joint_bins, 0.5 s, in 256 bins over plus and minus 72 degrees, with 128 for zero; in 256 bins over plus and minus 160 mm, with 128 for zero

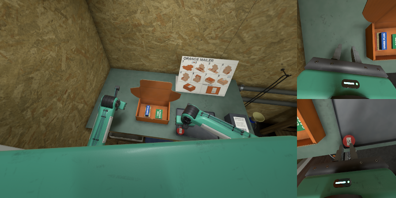R joints 11 44 -51 113 36 -84 62, 375 -241 81, 0 0 -100, -19 -98 0, 20. L joints 1 5 -14 106 3 -78 -10, 545 166 136, 47 -9 -88, -40 -91 -12, 31. Torso joints 924. Base. Head -3 58. Camera 122 -6 851, 53 -3 -84, -5 -100 0

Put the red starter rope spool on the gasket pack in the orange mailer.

125 130 128 125 127 135 126 40 128 128 128 128 128 128 128 73 128 128 128 128 128 128
